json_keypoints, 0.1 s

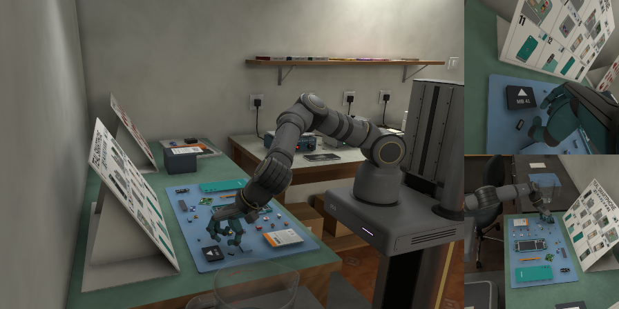R 585 97 18, 1 0 -100, 66 -75 1, 9, tips 14 24 90, 15 55 92, 5 37 62. Base. Camera 804 749 452, -32 -90 -30, -94 33 1
{"arm": {"points": [583.9, 96.7, 138.0, 575.8, 108.0, 17.9, 594.9, 86.2, 18.0], "thumb": [14.5, 24.3, 90.2], "index": [14.7, 55.0, 92.0], "middle": [5.1, 36.7, 62.3]}, "base": [0.0, 0.0, 0.000]}

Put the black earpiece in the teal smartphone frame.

{"arm": {"points": [568.4, 116.5, 141.5, 567.6, 131.1, 21.6, 586.6, 109.3, 22.3], "thumb": [14.5, 24.1, 90.3], "index": [14.2, 54.6, 91.9], "middle": [5.1, 36.7, 62.4]}, "base": [0.0, -0.1, 0.000]}
